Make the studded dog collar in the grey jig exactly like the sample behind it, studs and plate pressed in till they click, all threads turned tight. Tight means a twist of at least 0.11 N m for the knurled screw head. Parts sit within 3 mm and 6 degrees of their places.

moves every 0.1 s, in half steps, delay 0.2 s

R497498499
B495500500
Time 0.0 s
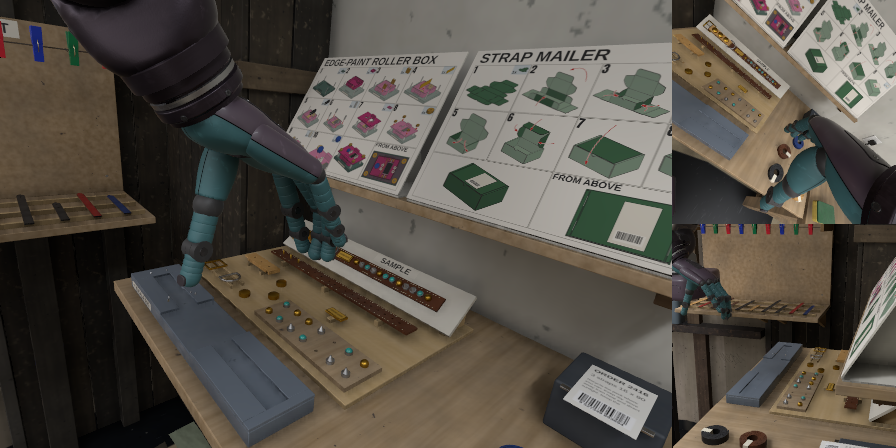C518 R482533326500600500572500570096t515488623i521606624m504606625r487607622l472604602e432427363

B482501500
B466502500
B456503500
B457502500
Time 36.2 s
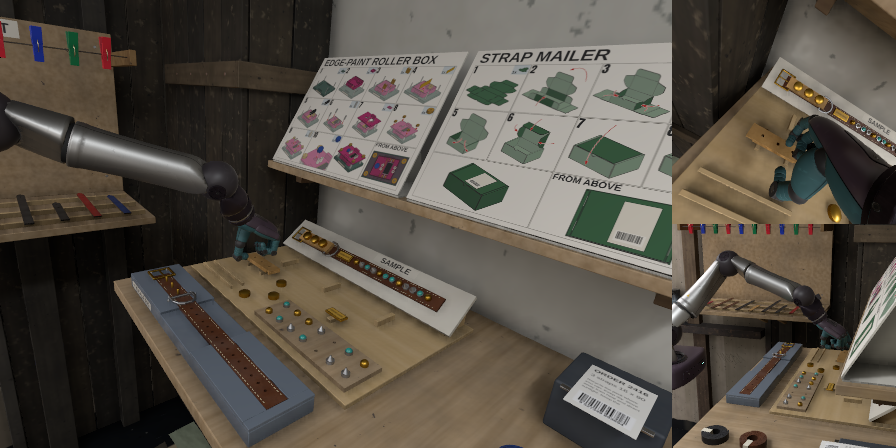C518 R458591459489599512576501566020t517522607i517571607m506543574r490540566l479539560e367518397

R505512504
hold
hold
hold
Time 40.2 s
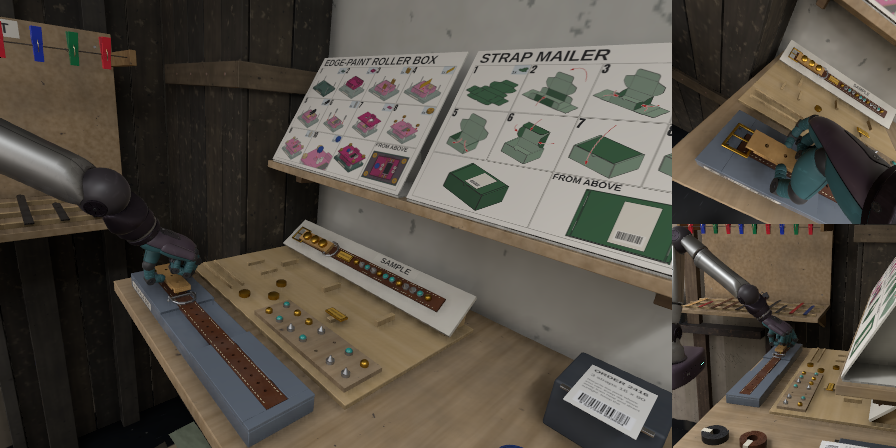C518 R424591422489599513576500565015t518526607i518567608m507545563r490542556l478542551e345495357

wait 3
R499502498498500497500
R499504498
R499508498
R501510497
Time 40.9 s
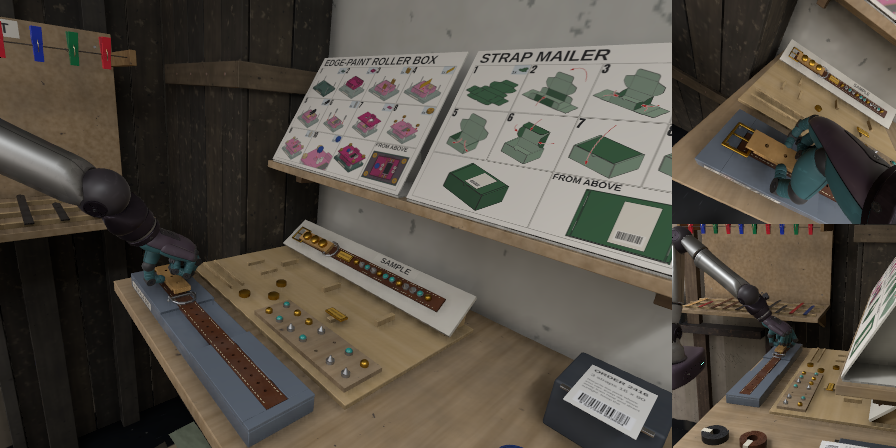C518 R424591422490599512576500565015t518526607i518567608m507545563r490542556l478542551e345495357

R501512497
R502512499
R501512497
R501510497
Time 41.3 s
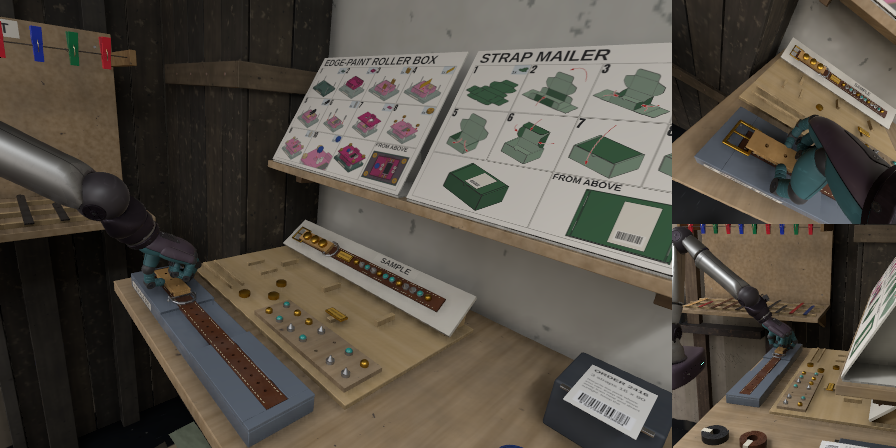C518 R423593422491599511576500565015t518526607i518567608m507545563r490542556l478542551e345495358

hold
hold
hold
hold
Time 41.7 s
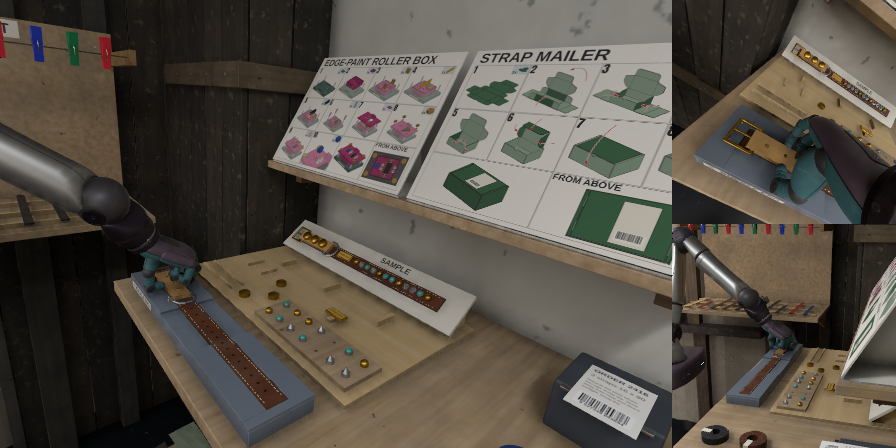C518 R423595422491599511576500565015t518526607i518567608m507545563r490542556l478542551e346495359

Rt501506498i501494498
Rt499500500i500499500
Rt500498500i500502500
Rt499495501i499504500
Rt500496500
Ri500502500
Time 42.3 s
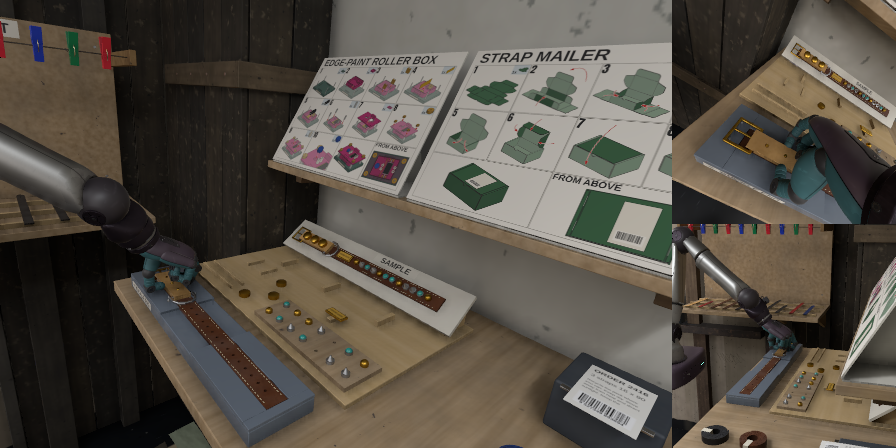C518 R423595422491599511576500565016t517525607i518568608m507545563r490542556l478542551e346495359

hold
Rt500501500i500501500m500499504r500498502l500499501
R501498497m500498507r500498506l501498505
Rm500499507
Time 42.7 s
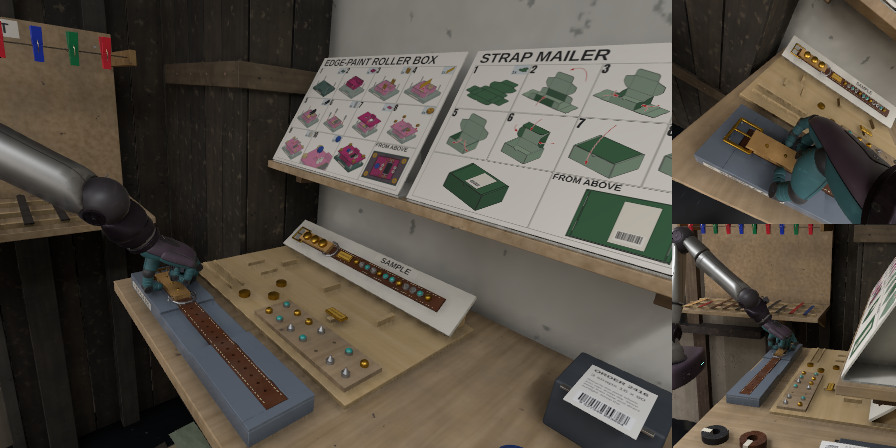C518 R423595422491599511576500565022t517521607i517571608m507545563r490542556l478542551e346495359

R502490499
R503478498m500500503r500500502l500499504
R514466503499492498500i500500499m500500503r500500502
R531460511501474497500r500500502l500500502
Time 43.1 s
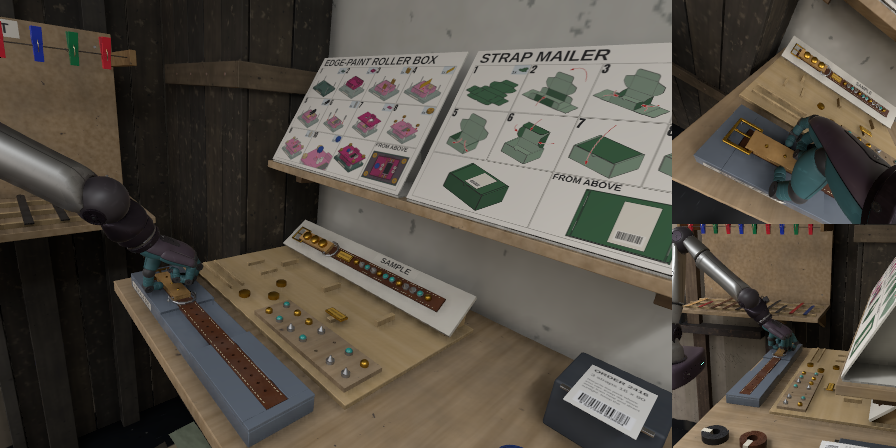C518 R424594422491599511576500565020t517522607i517572608m507544571r490540562l479540556e346495359

R551464520500456496500t499502499i500498499r500500503l501500501
R568476525501444494500t500506498i501494498m500500499r500500501l501500500e579502542
R576488529500440493500t500502499i500498500m500500501r500500502l500500501e576522577
R582496535500436493500t500506499i500495499m500500499r500500499l500500499e582536597
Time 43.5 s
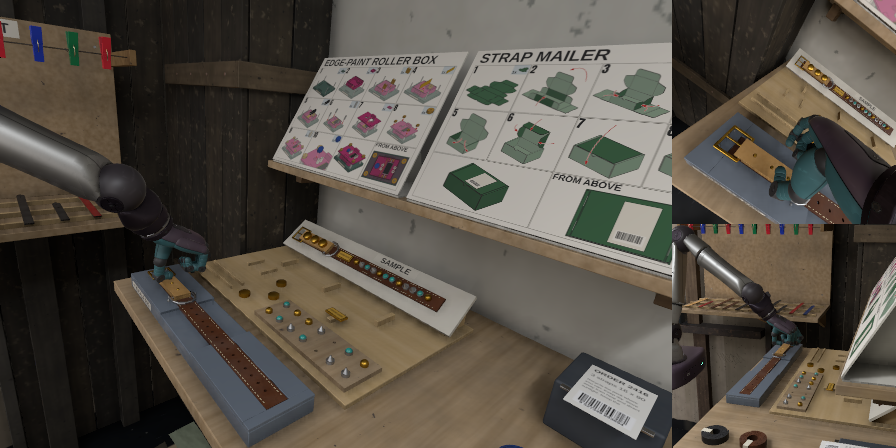C518 R429589424491599509565499576019t517523606i517570607m506544573r490540565l479539559e350494358

R595498541500424493500t500500501i500499500m500500501r500500501l500500501e608550604
R610498545502412492500t500498501i500502501
R624498548501402490500
R628500551501398490500
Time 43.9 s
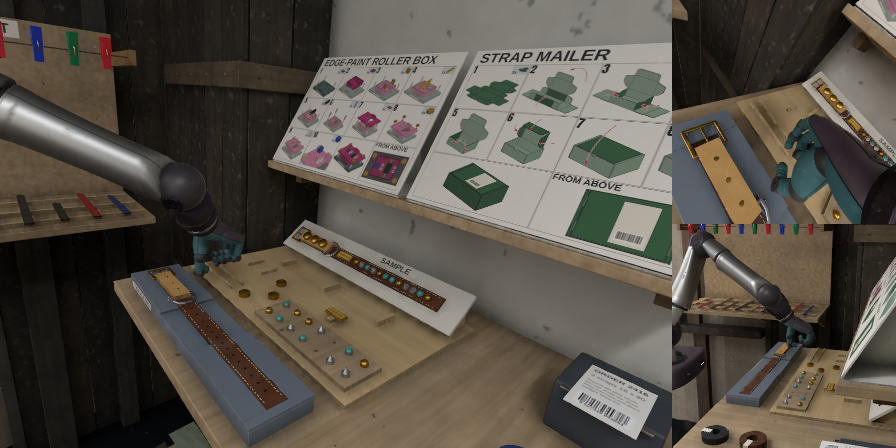C518 R443588431492600505530498595012t517528606i518566606m507543573r490540565l479539559e364499372

R619504544501404490500
R608506538500414493500
R592512531501424494500
R566528521501434494500
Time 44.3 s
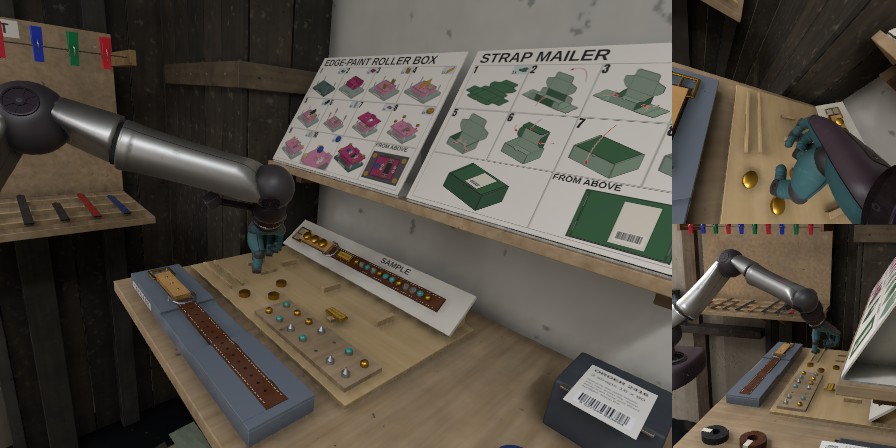C518 R464588439497600501474499597016t517525606i517569608m506543574r490540566l478539560e391514387

R542542513501448494500
R519546507502468496500
R507538503501484497500
hold
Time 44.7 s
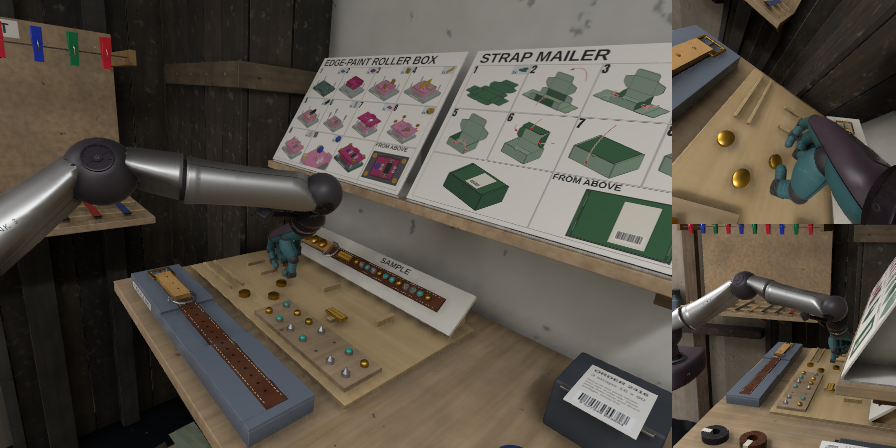C518 R475593443499600500441500581016t517525606i517569608m506543574r490540566l478539560e413531389

hold
R499502498
hold
hold
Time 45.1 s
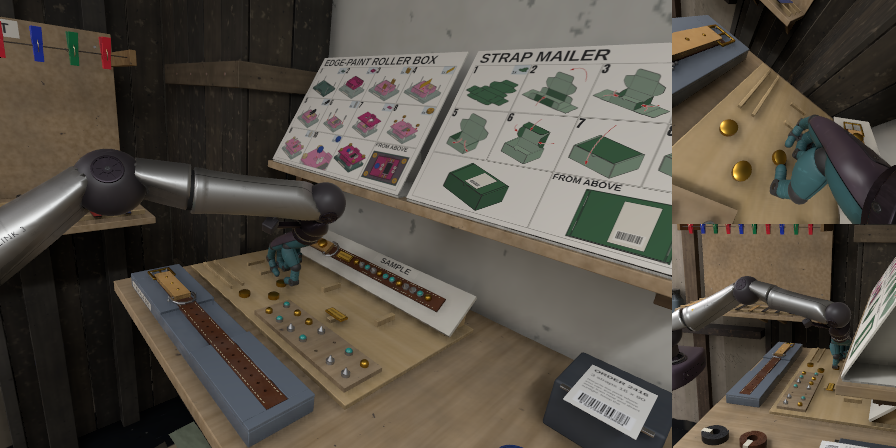C518 R475597443500600500438500578016t517525606i517569608m506543574r490540566l478539560e415535390

R499508498
R499514498
R499518498
R500514500
R500508500
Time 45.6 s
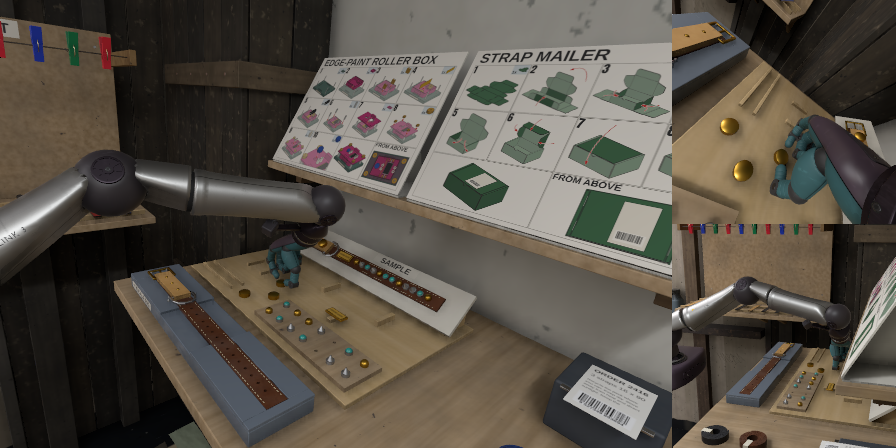C518 R475599443500600500438500578016t517525606i517569608m506543574r490540566l478539560e415536390

hold
R499500498
Rt500505500i500496501
hold
Ri500495500
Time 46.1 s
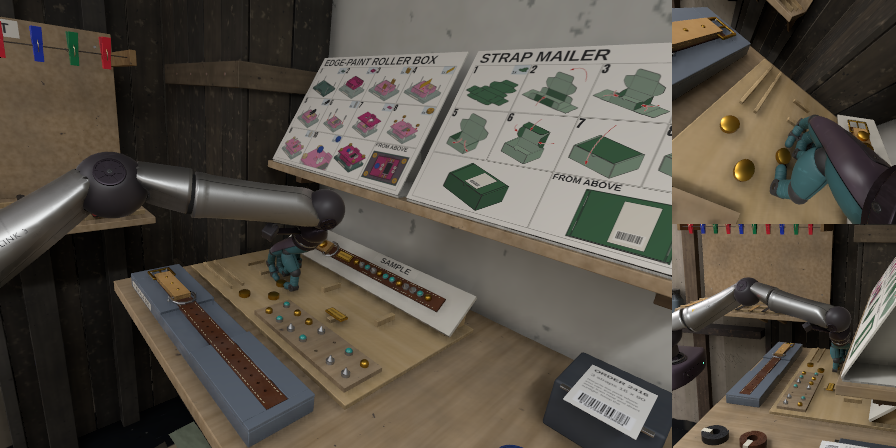C518 R475600444500600500438500578016t517525606i517569607m506543574r490540566l478539560e415536391

Ri501495500
Rt500497500i500499500
Rt500501499i500497499m500500499r500500499l500500499
Rt501506497i501495497m500500497r500500497l501500497
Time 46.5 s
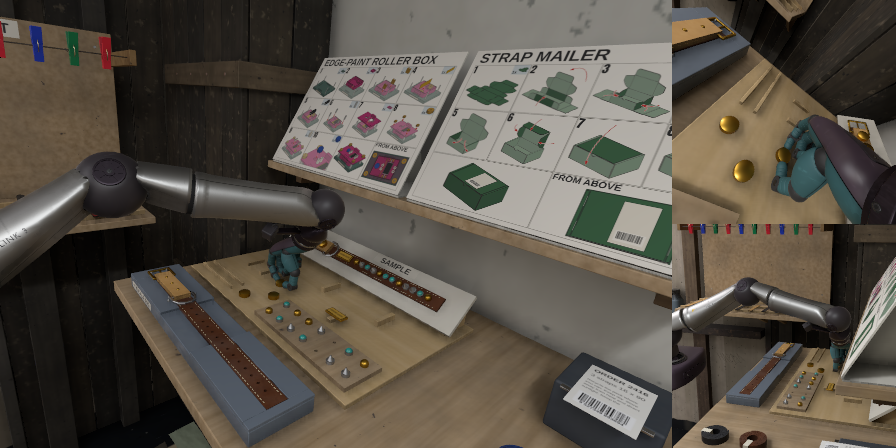C518 R475600444500600500438500578010t517529607i518564608m507543574r490540566l478539560e415536391

Rt501508496i501492496
R501496497m500500497r500500497l501501497
R499488498t501508497i502491497m500500497r500500497l501501497
R499478498501492502500m500500497
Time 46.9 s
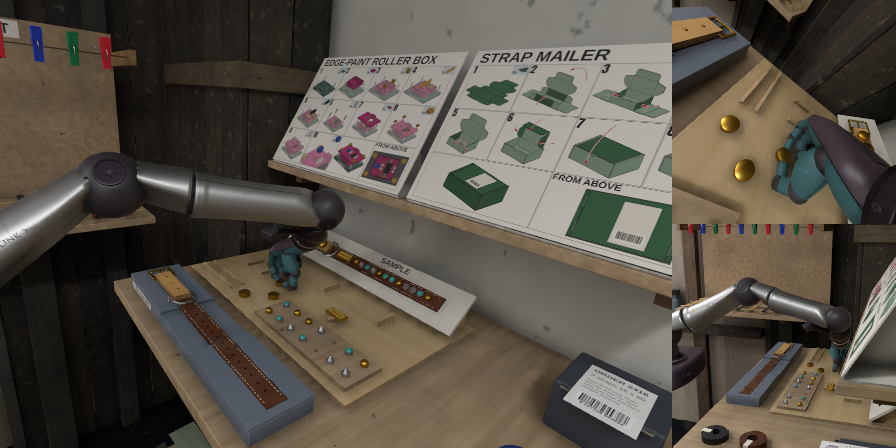C518 R475600444500600500438500578009t517530605i518563607m507544571r490540563l479539557e415536391

R499468498501480502500m500500497r500500497l500500498
R498458497500468500500m500500497l500500498
R495444496500460500500m500500497r500501497l500500498
R472440490500456500500
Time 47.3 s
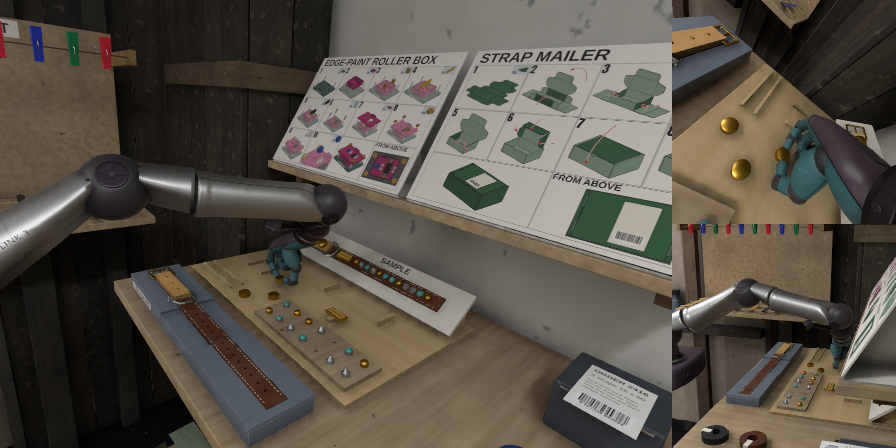C518 R475597444500600500433500574008t518530606i519563608m507544567r490540560l479540554e417537390

R438446481500456500500m500501497r500501498l500501498
R403462475500456500500
R381476470500456500500
R371490467500456500500r500502499l500501499
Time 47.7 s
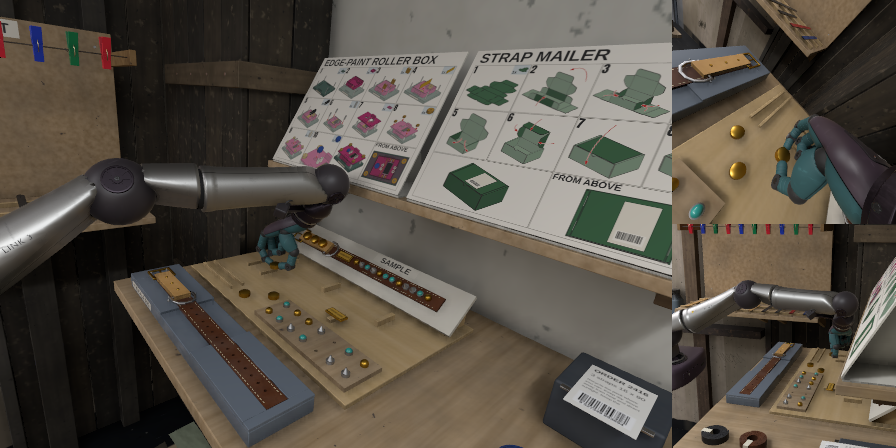C518 R470588442500600500417500555008t518530606i519563608m507544564r490541557l479541552e419538389

R370496465500456500500
R368498466498456501500
R370498465498456501500
R373500465498456501500
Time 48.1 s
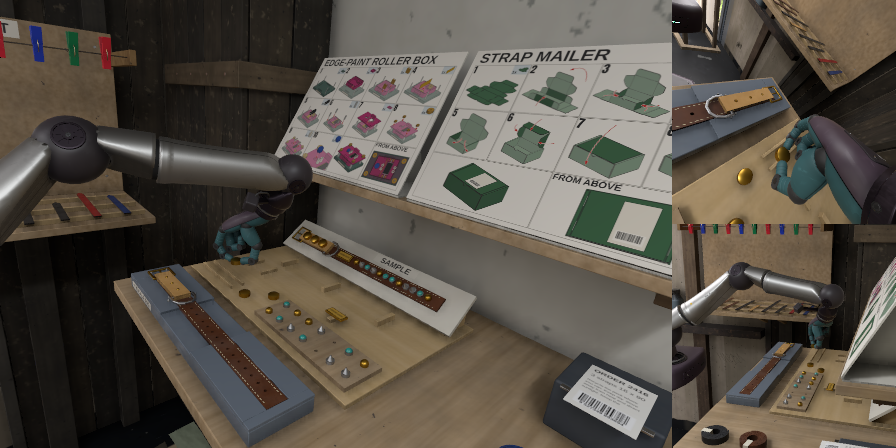C518 R449586438501600501406500533009t518530606i519563608m507545563r490543556l478542550e401525392

R381500467498458501500
R395500470498458501500
R415500476498456501500
R439502482500456500500
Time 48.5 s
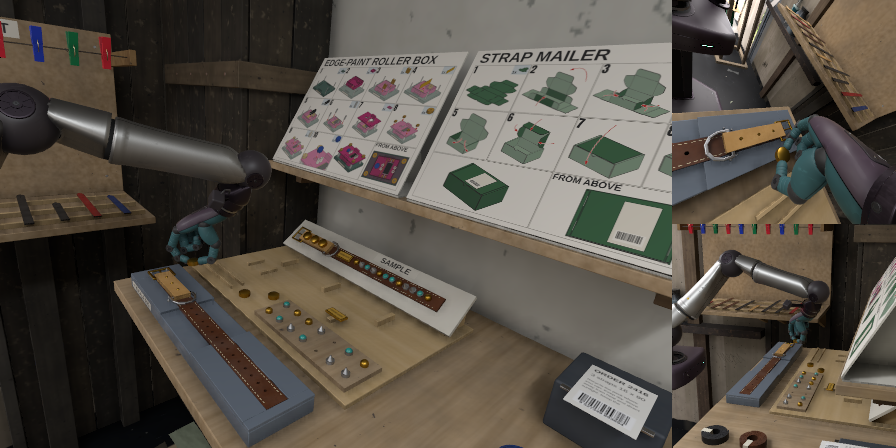C518 R428586433500600500400500509009t518530606i519563608m507545563r490543556l478542550e385515391

R458506487501456502500
R475506490500464500500
R487504494
R493502497498490501500
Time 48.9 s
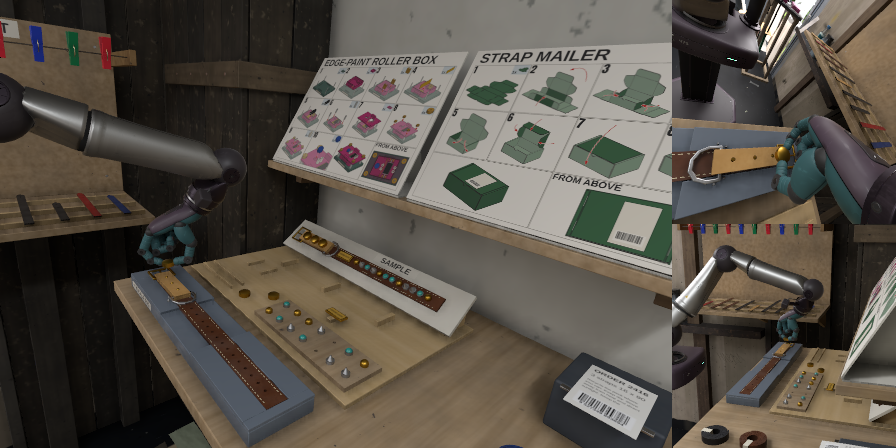C518 R418587430500600500401500483009t518530606i519563608m507545563r490543556l478542550e377511389

hold
hold
hold
R502504496
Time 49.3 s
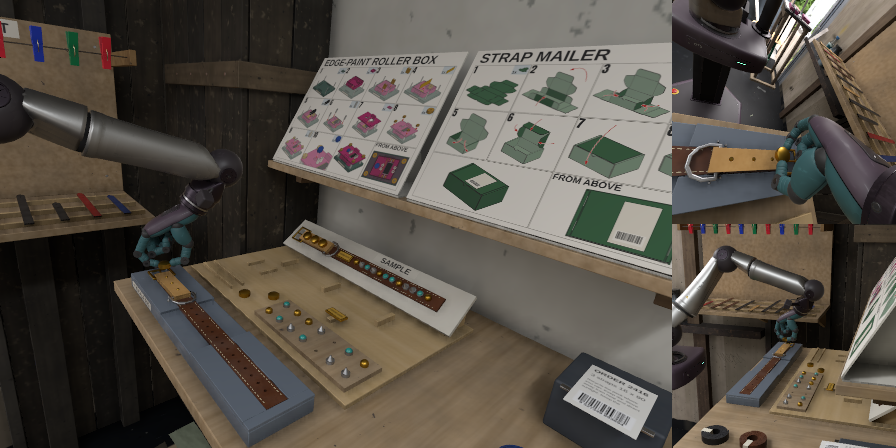C518 R417587430500600500403500477009t518530606i519563608m507545563r490543556l478542550e376512389

R505510497
R507516496
R505518497
R502516496
R501514497
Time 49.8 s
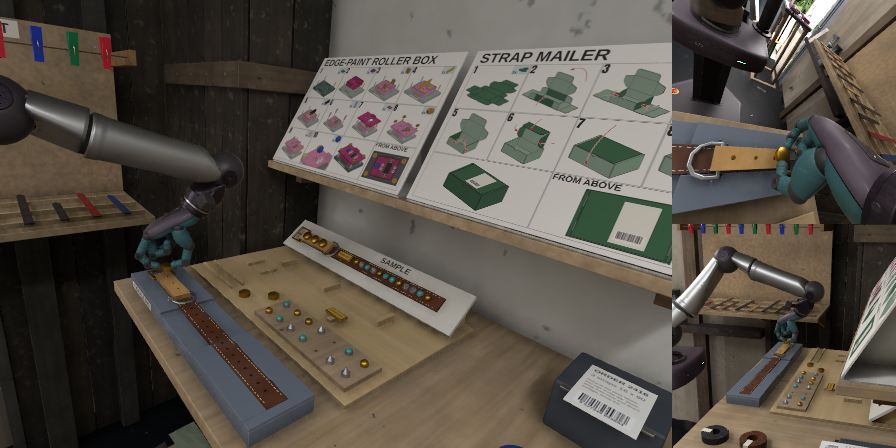C518 R417589430500600500403499477009t518530606i519563608m507545563r490543556l478542550e377512390

R501512497
R501510497
hold
hold
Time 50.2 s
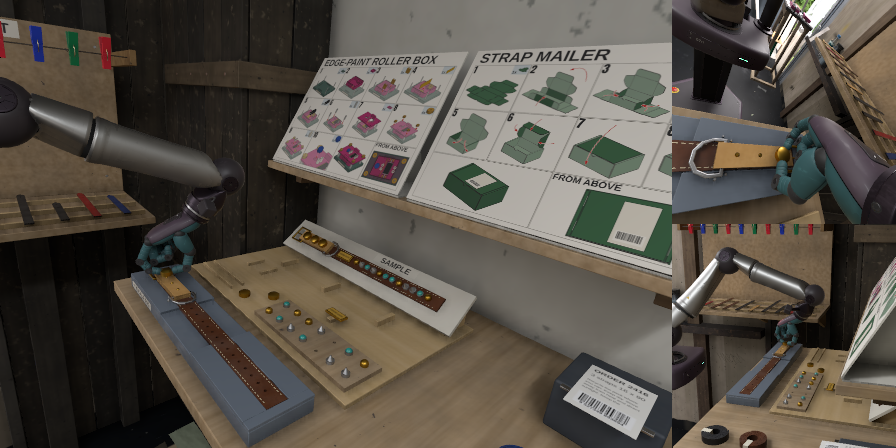C518 R418592430500600500403499477009t518530606i519563608m507545563r490543556l478542550e377513391

hold
R501500497500536500500
R503500498500574500500
R505500497500604500500
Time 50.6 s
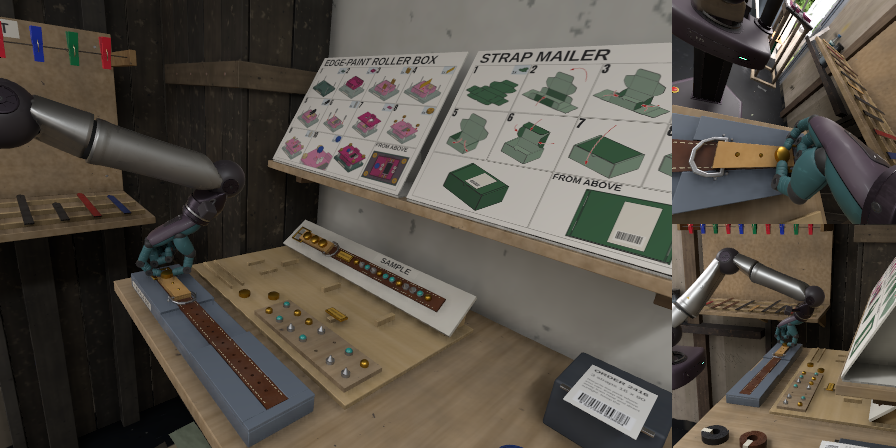C518 R418592430499600500403499477009t518530606i519563608m507545563r490543556l478542550e377514391

R505500497500614500500
R504500495500618500500
R504500495500618500500
R504500495502618499500
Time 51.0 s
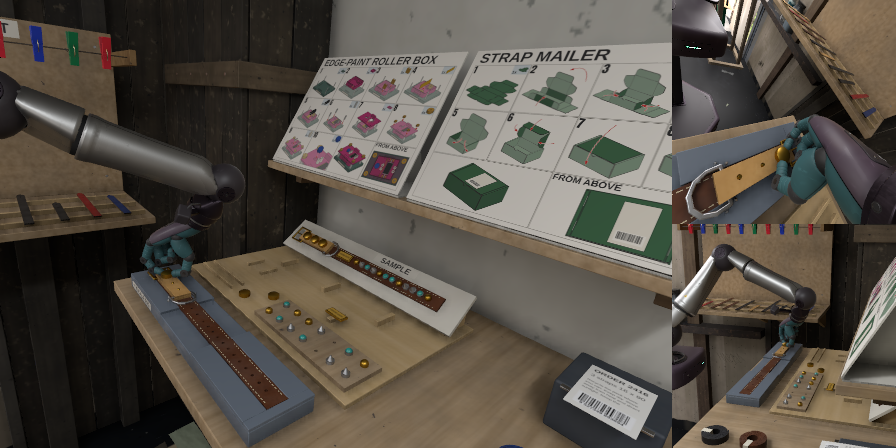C518 R419593430499600500403500524009t517530606i519563608m507545563r490543556l478542550e376509387

R503500493500618500500
R501500494499618498500
R500500493500612500500t501505498i501493497
R500500496500580500500t500502499i500497499
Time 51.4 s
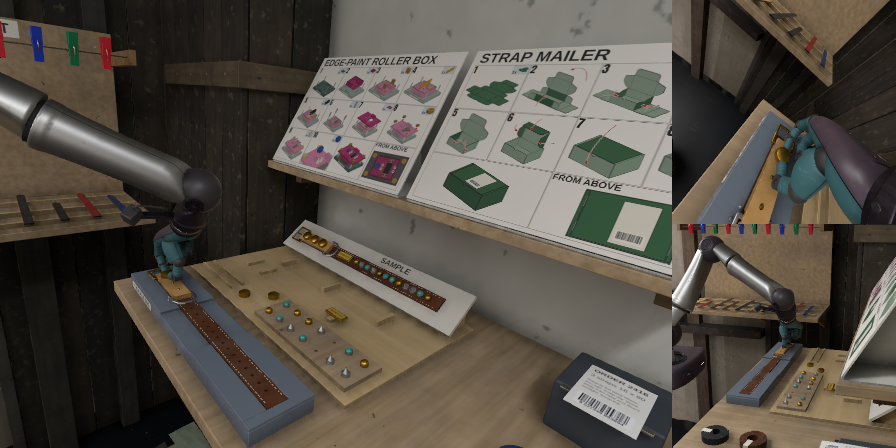C518 R419593429499600500440500580009t517530606i519563607m507545563r490543556l478542550e368502378

R500500496502544499500t500499500i500501500
R502500496t500497500i500503500
R502498496499498498500
R502498496500466500500
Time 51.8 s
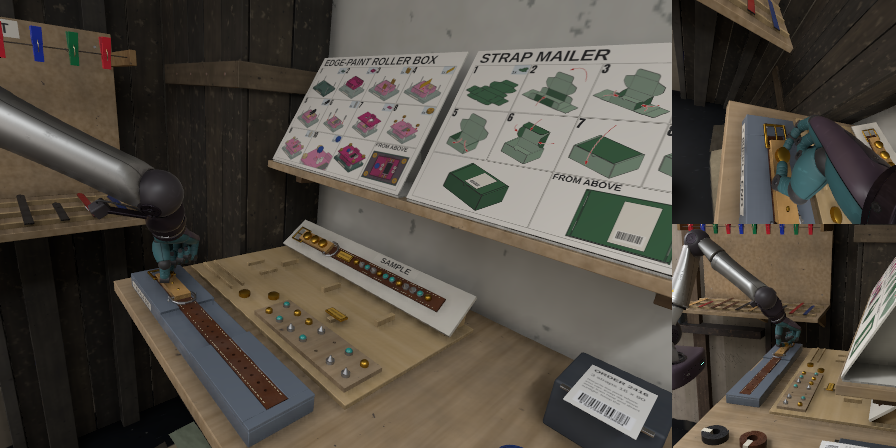C518 R420593429499600500486500599009t517530606i519564608m507545563r490543556l478542550e359497368

R502496499500432500500m500500502r500499501l500499501
R500498500500406500500i499501500m500499506r500497503l501497503
R498498501500394500500r500497503
R497500499501392502500m500499504r500498503l501499502
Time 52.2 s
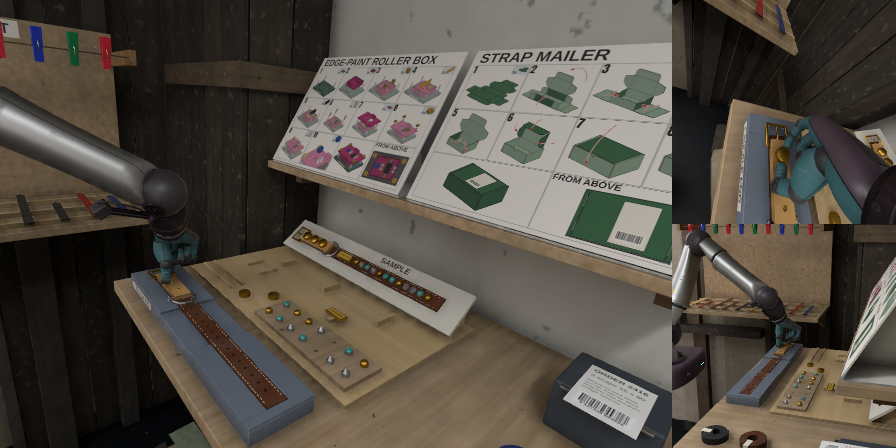C518 R420592428500600500472500596013t517527606i519566608m507545563r490543556l478541551e362498371

R496500498501392502500m500500504r500500505l500501504
R496500498501392502500m500500504l500500503
R496498498501392502500l500499503
R496498498501392502500r500500502l500500502
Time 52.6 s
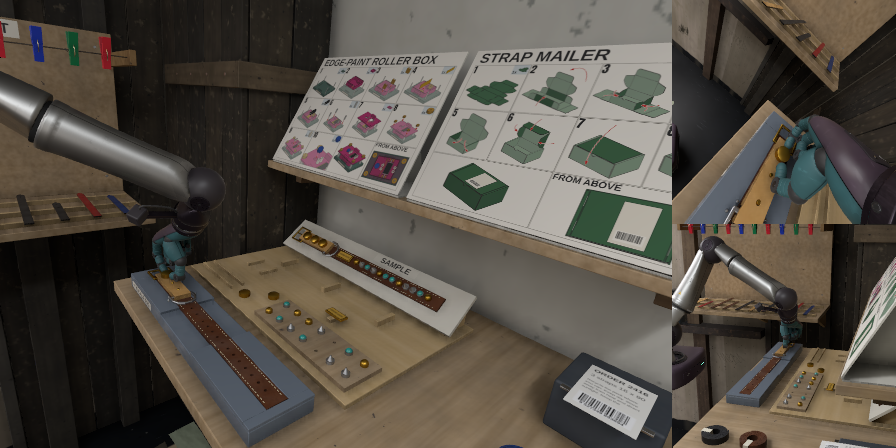C518 R419593429500600500422500563013t517527606i518567608m507543570r491539561l479539554e371504380

R496498498500392500500
R496500498500392500500l500500501
R495500496500392500500
R495500496498392501500m500500501r500500501
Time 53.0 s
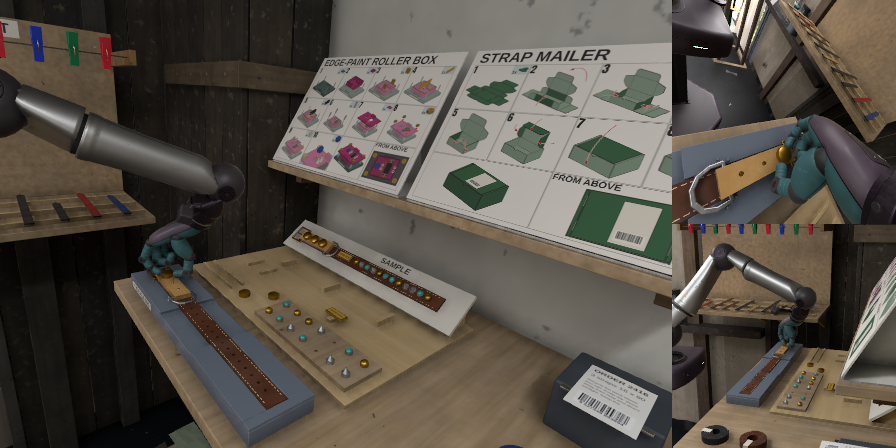C518 R419592429500600500400500505013t517527606i518567608m507543573r491540564l478539558e377510387

R495498496498392501500l501500501
R497498495500392500500
R497498495500396500500
R498498494500426500500
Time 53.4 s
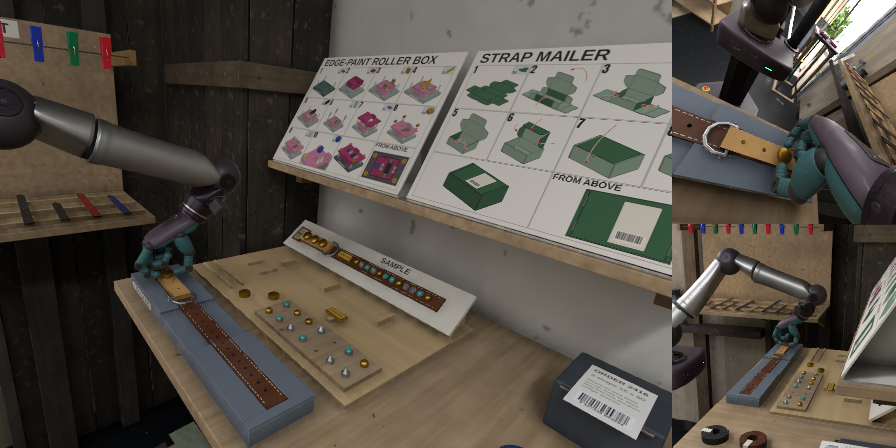C518 R418593429500600500416500445013t517527606i518567608m507543573r491540565l479539559e377514392

R498498497500460500500m500500501
R501498497500486500500
hold
hold
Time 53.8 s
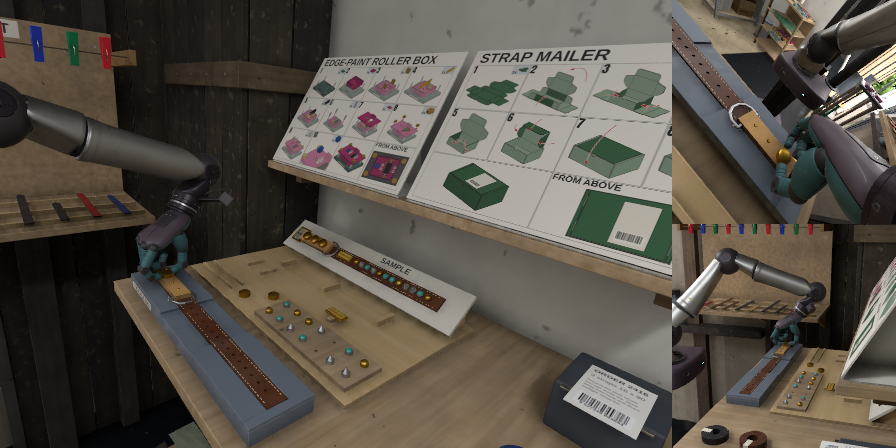C518 R417593428500600500450500413013t517527606i518567608m507543574r491540566l479539559e373514392

hold
Rt500505500i500495500
R500498496500508500500
R500498496500544500500t500502500i500495500
R501500497500586500500t500501499i500499499
